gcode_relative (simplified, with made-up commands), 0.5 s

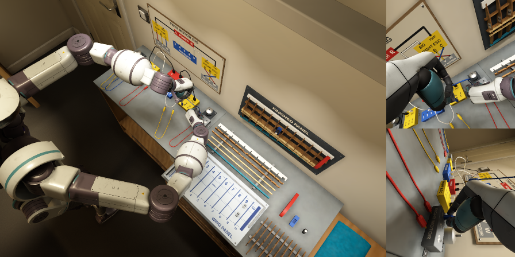R 847 -307 40, 74 15 -65, -1 98 21, 0, tips 18 45 152, 24 71 155, 9 55 79. L 783 -261 244, 0 0 -100, -100 0 0, 0, tips 24 -50 134, 28 -65 135, 9 -56 79. Base. Camera 286 -821 1421, 30 31 -90, 70 -71 -1

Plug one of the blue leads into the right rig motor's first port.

T1 G91 G1 X0.0 Y0.0 Z0.0 A0.0 B0.0 C0.0 S7.8
T1 M100 (thumb) -0.4 -14.8 1.8
T1 M100 (index) -2.2 13.4 1.8
T1 M100 (middle) 0.0 -1.0 3.1
